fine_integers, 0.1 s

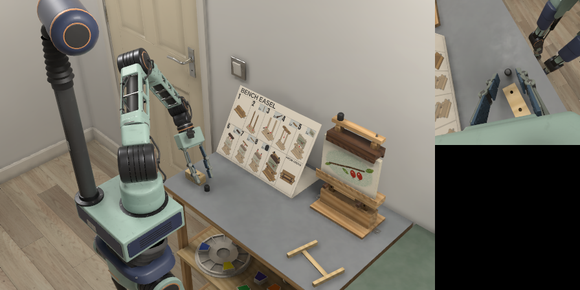R 402 168 57, -11 -58 -81, -98 18 0, 46. Base. Camera -599 -1084 1350, 53 61 -58, 74 -68 -4
40202,16799,5699,16739,-19976,5383,4620,0,0,0

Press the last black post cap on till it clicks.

39932,15479,3878,16759,-19981,5383,4620,-21,-8,1
